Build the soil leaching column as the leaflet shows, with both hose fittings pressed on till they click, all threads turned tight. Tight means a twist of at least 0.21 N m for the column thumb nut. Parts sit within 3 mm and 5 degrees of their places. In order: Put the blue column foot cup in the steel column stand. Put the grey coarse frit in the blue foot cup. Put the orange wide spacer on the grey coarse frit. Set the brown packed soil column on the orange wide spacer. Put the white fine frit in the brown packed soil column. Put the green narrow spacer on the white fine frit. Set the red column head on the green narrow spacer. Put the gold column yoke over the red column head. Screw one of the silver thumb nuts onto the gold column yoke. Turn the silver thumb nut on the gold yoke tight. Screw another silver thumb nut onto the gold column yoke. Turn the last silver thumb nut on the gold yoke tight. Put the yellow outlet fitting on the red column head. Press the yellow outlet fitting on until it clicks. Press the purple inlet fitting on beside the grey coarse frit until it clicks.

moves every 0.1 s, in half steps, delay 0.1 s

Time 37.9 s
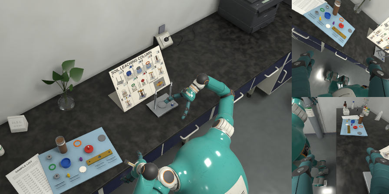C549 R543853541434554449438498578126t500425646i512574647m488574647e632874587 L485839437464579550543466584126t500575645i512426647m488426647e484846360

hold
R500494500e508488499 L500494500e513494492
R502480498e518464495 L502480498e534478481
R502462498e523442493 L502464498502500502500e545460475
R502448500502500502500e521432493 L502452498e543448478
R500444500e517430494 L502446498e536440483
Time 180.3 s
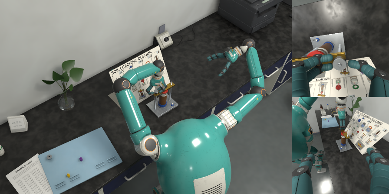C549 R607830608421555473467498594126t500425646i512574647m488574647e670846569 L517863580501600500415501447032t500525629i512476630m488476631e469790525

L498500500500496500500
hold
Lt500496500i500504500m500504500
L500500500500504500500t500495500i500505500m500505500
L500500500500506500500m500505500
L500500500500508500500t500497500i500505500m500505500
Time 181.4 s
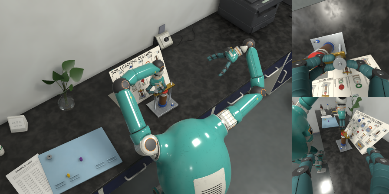C549 R607830608421555473467498594126t500425646i512574647m488574647e670846569 L517863580501600500404501473023t500521629i512480631m488482631e467793526

L500500500498606502500i500504498m500504498
L500500500498608502500t500496498
L500500500500608500500e491518507
L500500500500608500500t500495499i500505499m500505499
L502500500500608500500t500495499
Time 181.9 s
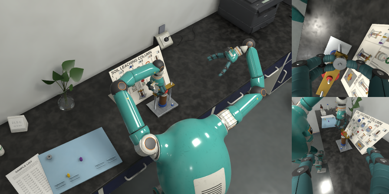C549 R607830608421555473467498594126t500425646i512574647m488574647e670846569 L517863580501600500425500566021t500520628i512481630m488483630e464799528

L500500500500606502500t500495498
L500500500500608502500i500505498m500505498
L502502500500608502500
L502502500498608500500
L502500500498608500500
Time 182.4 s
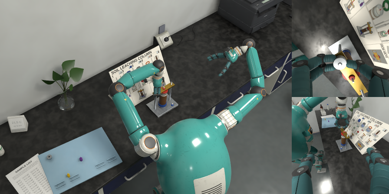C549 R607830608421555473467498594126t500425646i512574647m488574647e670846569 L517863580501600501504499600020t500520629i512482630m488483630e462804530

L502500500500608500500e494514503
L502502500500608500500
L502500500500608500500
L502500500500608500500
L502502500500608502500
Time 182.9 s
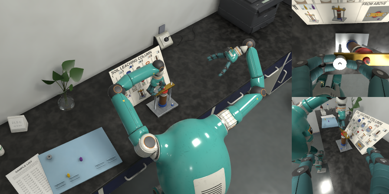C549 R607830608421555473467498594126t500425646i512574647m488574647e670846569 L517863580501600500591499541020t500520628i512482630m488483630e460811532

L502502500500608502500
L504502499500608500500
L504502499500608500500e499514504
L504500499500608500500
L504500497498608502500
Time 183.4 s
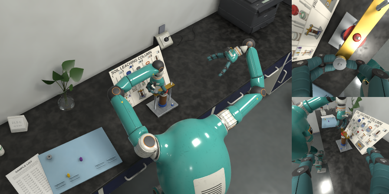C549 R607830608421555473467498594126t500425646i512574647m488574647e670846569 L517863580501600501584499446020t500519628i512482630m488483630e459815533

L504502499498610502500
L504502499500608500500
L504500497500608500500e498512502
L504502497500608500500
L504502499498608502500
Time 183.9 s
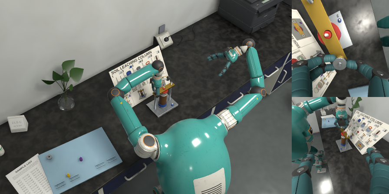C549 R607830608421555473467498594126t500425646i512574647m488574647e670846569 L516863580501600501499501400020t500519628i512482630m488483630e459819534

L504502497498602502500
L504502497500566500500
L504500497500524500500
hold
hold
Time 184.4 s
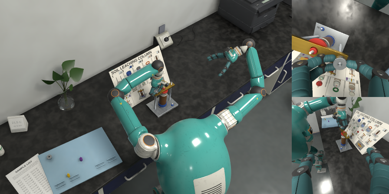C549 R607830608421555473467498594126t500425646i512574647m488574647e670846569 L516863580501600501444501417020t500520628i512482630m488483630e459821535

L500500500500500500500
hold
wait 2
L504500497500498500500i500504499
L504502497500494500500t500498499i500502499m500502499
L504502497500484500500t500501500i500499500m500499500
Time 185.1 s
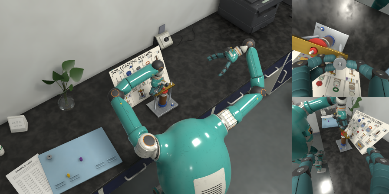C549 R607830608421555473467498594126t500425646i512574647m488574647e670846569 L516863580501600501445501416020t500520628i512482630m488483630e459821535

L504500497500472500500t500502500i500498500m500498500
L504500497500448500500t500503500i500497500m500497500
L502502498500424500500t500504500i500495500m500496500
L502502500500406500500t500504500
L500500500500398500500t500502500m500498500
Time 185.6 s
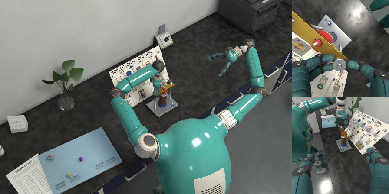C549 R607830608421555473467498594126t500425646i512574647m488574647e670846569 L517863580501600500498500400029t500524628i512478630m488478631e459820535

L500498500500396498500i500499500e501480496
L500500500500396498500
L500500500500396500500m500499500
L500500502500394500500t500500501
L500498502502396500500
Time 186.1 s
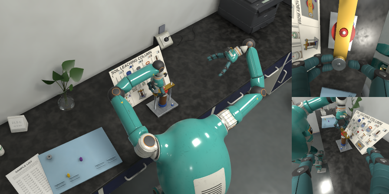C549 R607830608421555473467498594126t500425646i512574647m488574647e670846569 L517863580501600500581499442031t500525628i512477630m488477631e460816534

L500500502502396500500
L500500500500396500500i500499500e501480492
L500500500500396498500
L500500502502398498500
L500502502500398500500
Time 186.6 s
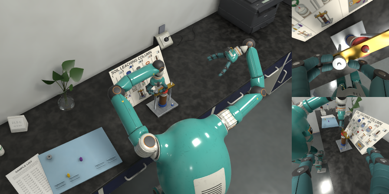C549 R607830608421555473467498594126t500425646i512574647m488574647e670846569 L517863580501600501594499534032t500525629i512476630m488477631e460812532

L500498502500396500500
L500498500500394500500e503478492
L498500500500396500500
L498500500500396498500
L498500500502396498500
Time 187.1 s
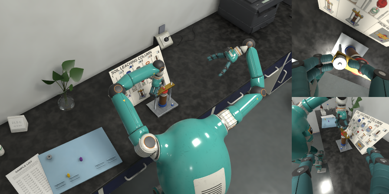C549 R607830608421555473467498594126t500425646i512574647m488574647e670846569 L517863580501600500525500597032t500525629i512476630m488477631e461807531

L498500500502396500500e505476491
L498500500500396500500
L498498500500396500500
L498500498500396498500
L500498500502396498500e509474491
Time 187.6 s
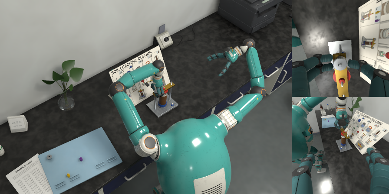C549 R607830608421555473467498594126t500425646i512574647m488574647e670846569 L517863580501600501434500575032t500525629i512476630m488477631e462802529

L500500500500396500500
L500500498500398500500
L500500498500396498500
L498500498502396498500
L498500500502396500500
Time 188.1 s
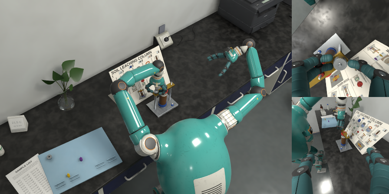C549 R607830608421555473467498594126t500425646i512574647m488574647e670846569 L517863580501600500400501498032t500525629i512476630m488477631e464797527

L500500500500404500500e517474492
L502498500500438500500
L500498500500476500500
hold
hold
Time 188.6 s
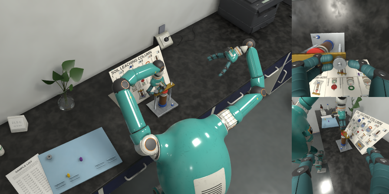C549 R607830608421555473467498594126t500425646i512574647m488574647e670846569 L517863580500600500417500444032t500525629i512476630m488477631e467792526

L500500500500504500500t500496500i500504500m500504500
L502500498500506500500t500495500i500505500m500505500
L500500498500508500500m500505500
L500500500500512500500t500497500i500505500m500505500
L500500502500528500500t500502500i500502500m500500499
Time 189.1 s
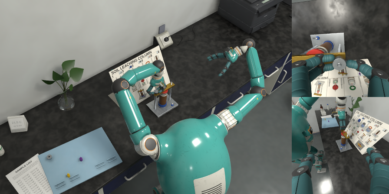C549 R607830608421555473467498594126t500425646i512574647m488574647e670846569 L517863580500600500413501450023t500521630i512480630m488481631e467792526

L500500500500550500500t500500499m500502499
L500502500500576500500t500497497i500502498m500503498
L500502500498596500500i500503498m500504498
L500500500498606502500t500496498i500504498m500504498
L500500500500608502500t500497499i500502499
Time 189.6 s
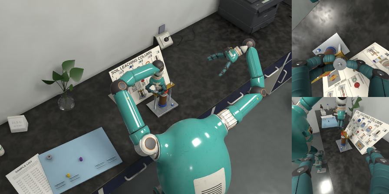C549 R607830608421555473467498594126t500425646i512574647m488574647e670846569 L517863580501600500402501520021t500520628i512482629m488482630e464798528

L500500500500610500500i500502499
L500500500500608500500t500496499m500504499
L502500500500606502500t500494498i500504499m500506498e495518507
L502500500500608502500
L502500500498610500500
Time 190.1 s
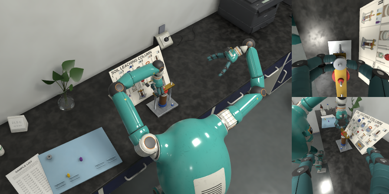C549 R607830608421555473467498594126t500425646i512574647m488574647e670846569 L517863580501600501465499594020t500520628i512483629m488483630e462804530

L502500500498610500500i500504499m500505499
L504502499500608502500e497514505
L504502499500608502500
L504502499500608500500
L504502499500608500500
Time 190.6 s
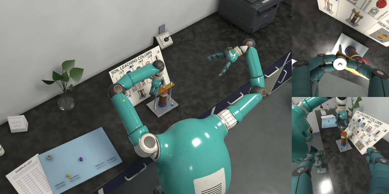C549 R607830608421555473467498594126t500425646i512574647m488574647e670846569 L517863580501600500561499579020t500520629i512483630m488483630e460809532

L504502497500608500500
L504502497500608502500
L504502497500610502500
L504502497498608500500e501514506
L504502497498608500500
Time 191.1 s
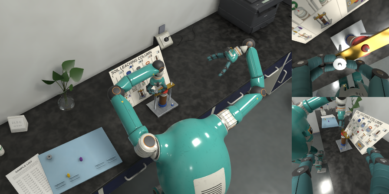C549 R607830608421555473467498594126t500425646i512574647m488574647e670846569 L517863580501600500600499491020t500519628i512483630m488483630e460814533

L504502497500610500500
L504502497500610500500
L504502497500610502500
L501502496500610502500m500506497
L502502498500608500500e501510504
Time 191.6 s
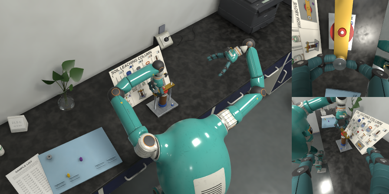C549 R607830608421555473467498594126t500425646i512574647m488574647e670846569 L517863580501600501554500416020t500519628i512482630m488482631e459818534

L502502498498610500500
L502502498498610500500
L502502498500608502500
L502502498500602502500
L504502497500566500500
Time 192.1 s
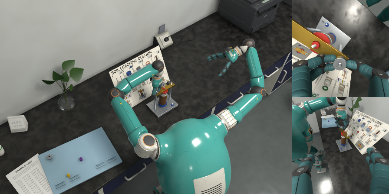C549 R607830608421555473467498594126t500425646i512574647m488574647e670846569 L516863580501600501450501413020t500519628i512483630m488482630e459822535

hold
hold
hold
L500500500500500500500
hold
hold
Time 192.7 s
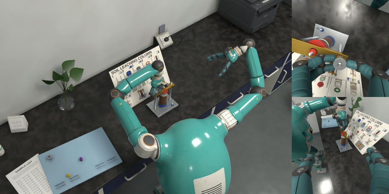C549 R607830608421555473467498594126t500425646i512574647m488574647e670846569 L516863580501600501441501419020t500519628i512483630m488482630e459822535

hold
L502500498500498500500t500497499i500503499m500504499
L504502497500494500500t500499500i500501500m500501500
L504502497498486500500t500501500i500499500m500499500
L504502497498474500500t500503500i500497500m500497500
L504502497500448500500t500504500i500496500m500496500
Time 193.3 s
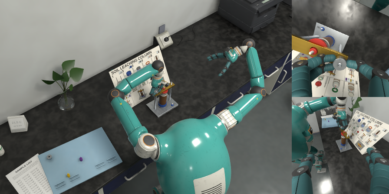C549 R607830608421555473467498594126t500425646i512574647m488574647e670846569 L517863580501600500448501415022t500520629i512482630m488481631e459822535

L502502498500422500500t500504500i500495500m500496500
L500500500500406500500
L500500502500398500500i500498500
L500500500500394500500
L500500500500392500500e501480496
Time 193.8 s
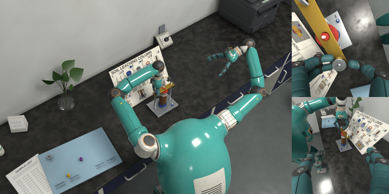C549 R607830608421555473467498594126t500425646i512574647m488574647e670846569 L517864580501600500534500406031t500525629i512477630m488477631e459820535

L502498500502392500500i500499500
L500498502502394500500
L500500502500394498500
L500500502500392498500
L500500502500392500500e501482496
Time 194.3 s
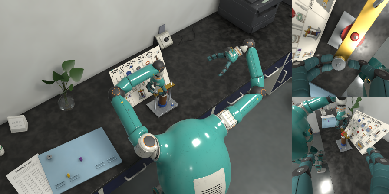C549 R607830608421555473467498594126t500425646i512574647m488574647e670846569 L517864580501600500595499468031t500525629i512476630m488476631e460817534

L500500500500394500500t500500501
L500500500502394500500
L498502500500392500500
L498498502500394500500e503480493
L498500502500394500500
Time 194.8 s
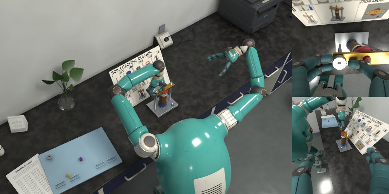C549 R607830608421555473467498594126t500425646i512574647m488574647e670846569 L517864580501600500578499562032t500525630i512476630m488476631e460812533

L500500500502394498500
L498498500502392498500e501480492
L498500500500392500500
L498500500500392500500
L500500500500394500500e507474491
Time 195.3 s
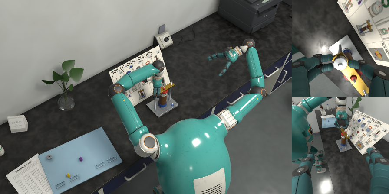C549 R607830608421555473467498594126t500425646i512574647m488574647e670846569 L517864580501600501480500598032t500525630i512476630m488476631e461806531

L498500500500394498500
L498498500502394498500
L498500498502394500500
L500500498500394500500
L500500500500394498500
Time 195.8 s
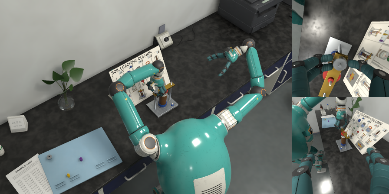C549 R607830608421555473467498594126t500425646i512574647m488574647e670846569 L517864580500600501407500537032t500525630i512476630m488476631e463800529

L500500500500392498500e511474490
L500498498500400500500
L500498498500438500500
L500500500500478500500
hold
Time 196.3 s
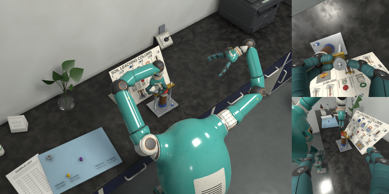C549 R607830608421555473467498594126t500425646i512574647m488574647e670846569 L517863580501600500404501470032t500525630i512476630m488476631e465796527

hold
L500500500500502500500t500496500i500504500m500504500
L498500500500504500500t500495500i500505500m500505500
L498500500500508500500m500505500
L500500500500512500500t500497500i500505500m500505500
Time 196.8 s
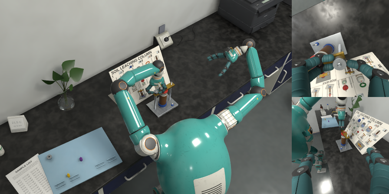C549 R607830608421555473467498594126t500425646i512574647m488574647e670846569 L516863580501600500404500472025t500522630i512479630m488480631e465796527

L500500500500528500500t500497500i500499500m500501500
L500502500500550500500t500499498i500502499m500503499
L500502500500572500500t500492495i500507497m500508496
L500502500500588500500t500489493i500511495m500511495
L500500502500596500500m500510495
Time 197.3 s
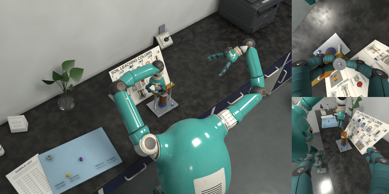C549 R607830608421555473467498594126t500425646i512574647m488574647e670846569 L517864580501600500403501525019t500519628i512483630m488483630e463800528

L500498500500596502500m500510495
L500500500500596502500t500487494i500511496m500512495
L502500500500598502500t500487493i500511495m500513494
L502500500498596500500t500485492i500512495m500513494
L502500500498598500500m500513494e499514506
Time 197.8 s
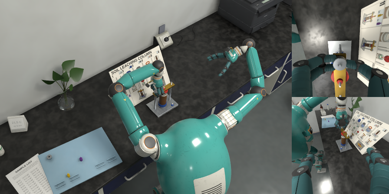C549 R607830608421555473467498594126t500425646i512574647m488574647e670846569 L517864580501600500459500591018t500519629i512484630m488484630e461806530

L502500500500598502500t500484491i500513494m500514493
L502500500500598502500t500483490i500514493m500515493
L502500500500598500500
L502500500500594500500
L502500500500576500500
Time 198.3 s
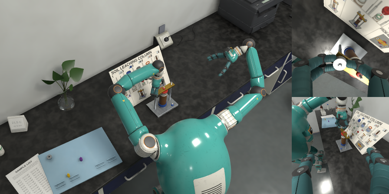C549 R607830608421555473467498594126t500425646i512574647m488574647e670846569 L517864580501600500546499589018t500519629i512484630m488484630e460810532

L502500500500558500500
L502500500500550500500
L502500500500548500500
L502500500500548500500
L502500498500548500500
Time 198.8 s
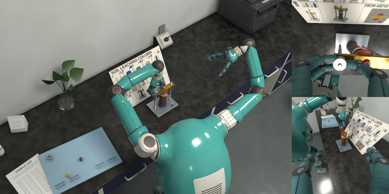C549 R607830608421555473467498594126t500425646i512574647m488574647e670846569 L517864580501600500583499555017t500518629i512484630m488484630e460813533

L502500498500546502500e502500502
L502500498500546502500
L502500498500548500500
L502500498500548500500
L502500498500548500500
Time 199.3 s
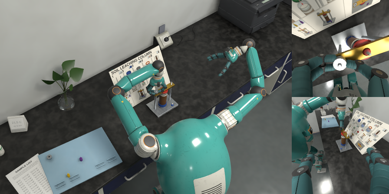C549 R607830608421555473467498594126t500425646i512574647m488574647e670846569 L517864580501600500598499519017t500518629i512484630m488484630e460814533

L502500498500548500500
L502500498500548500500
L502500498500550500500
L502500498500550500500
L502500498500546500500
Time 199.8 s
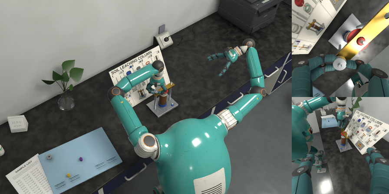C549 R607830608421555473467498594126t500425646i512574647m488574647e670846569 L517864580501600500597499475018t500518629i512484630m488484630e459816534

L502500498500536500500
L502500500500524500500
L500500500500496500500
hold
hold
